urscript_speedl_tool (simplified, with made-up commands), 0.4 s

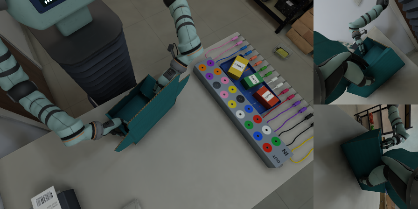R -128 674 127, 43 85 -30, 70 -10 71, 4, tips 12 30 104, 17 46 104, 3 48 104. L 14 637 295, -16 97 -17, 66 24 71, 32, tips 13 -18 104, 18 -62 105, 4 -64 105. Base. Camera 697, 0 94 34, 100 0 0

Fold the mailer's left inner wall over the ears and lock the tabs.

right: speedl(in_tool([0.000, 0.000, 0.000, 0.00, 0.00, 0.00]), a=5)
right: rq_move(255)
right: set_thumb([0.000, 0.000, 0.000])
right: set_index([0.000, 0.000, 0.000])
right: set_middle([0.000, 0.000, 0.000])
left: speedl(in_tool([-0.004, 0.011, 0.027, -0.27, -0.07, -0.01]), a=5)
left: rq_move(181)
left: set_thumb([0.000, -0.006, 0.001])
left: set_index([0.000, 0.003, 0.001])
left: set_middle([0.000, 0.007, 0.001])
set_base([0.000, 0.000, 0.000])
